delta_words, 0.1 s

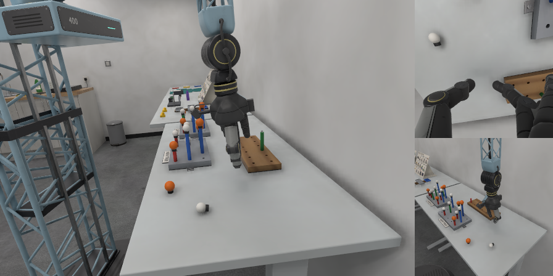R 62 267 620, 11 99 1, 15 -3 99, 37, tips 0 -31 176, 30 124 157, 0 29 178, -30 124 157. Camera 364, -3 32 95, 100 8 0

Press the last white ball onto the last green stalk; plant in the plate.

R left 31 down 9 near 33 ccw 5 tipright 5 open 1t500500500i500500500m500500500r500500500
